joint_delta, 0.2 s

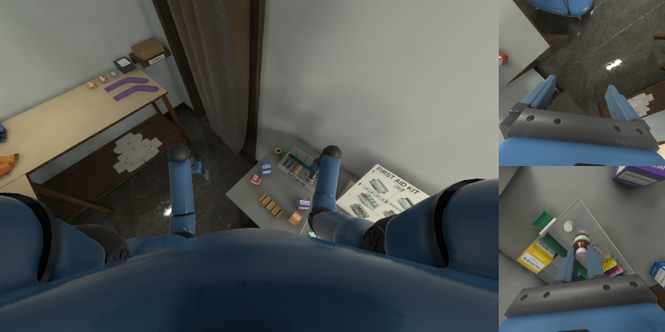R joints 22 12 79 0 -90 -40, 476 -379 89, 0 0 -100, -29 96 0, 21. L joints 5 0 112 0 -110 -5, 435 247 196, 4 1 -100, 0 100 1, 94. Torso joints 831. Base. Camera 94 -2 938, 47 -1 -88, -3 -100 0

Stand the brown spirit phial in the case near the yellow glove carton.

R500502479500520500495 B500500500
